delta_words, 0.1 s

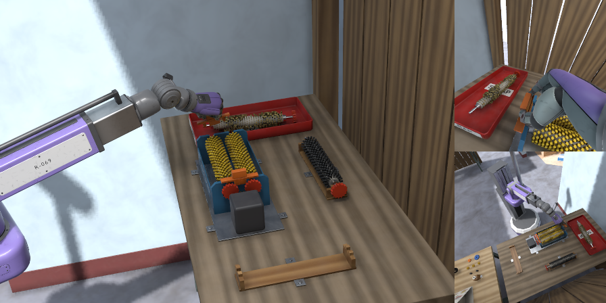R -117 868 1735, 4 83 55, 97 -16 17, 16, tips 15 21 122, 15 70 123, 7 33 70, -7 29 64, -17 31 57. Base. Camera 1042, -4 50 86, 100 8 0

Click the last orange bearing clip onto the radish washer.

R right 18 down 12 near 7 tipaway 5 ccw 1 tipleft 8 close 15t501518495i502482496m500500500r500500499l501500501 B500500500
